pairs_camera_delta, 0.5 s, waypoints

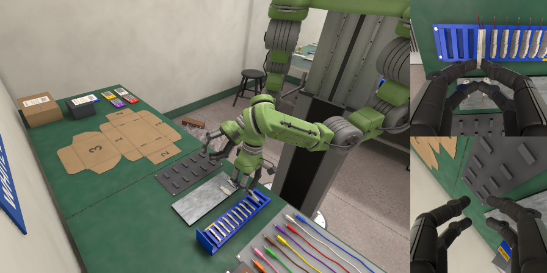R 14 58 818, -75 64 17, 66 70 27, 22, tips 19 -19 146, 18 19 146, -18 18 146, -18 -19 146. L 130 167 736, -6 84 53, -75 32 -58, 1, tips 18 8 146, 18 -8 146, -18 -6 145, -18 5 145. Base. Camera 636, 2 -81 -59

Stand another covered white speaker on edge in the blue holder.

R: position x=-30 y=-1 z=+10 rotation rx=+0.5 ry=+44.0 rz=-18.5 grip=+1 thumb thumb_x=+0 thumb_y=+1 thumb_z=+0 index index_x=+0 index_y=-1 index_z=+0 middle middle_x=+0 middle_y=+0 middle_z=+0 ring ring_x=+0 ring_y=+0 ring_z=+0 | L: position x=+10 y=+6 z=+15 rotation rx=-0.3 ry=-1.7 rz=+1.6 grip=-1 thumb thumb_x=+0 thumb_y=-11 thumb_z=-6 index index_x=+0 index_y=+17 index_z=-8 middle middle_x=+0 middle_y=+14 middle_z=-7 ring ring_x=+0 ring_y=-13 ring_z=-7 | base forward=+0 left=+0 turn_left=+0.0
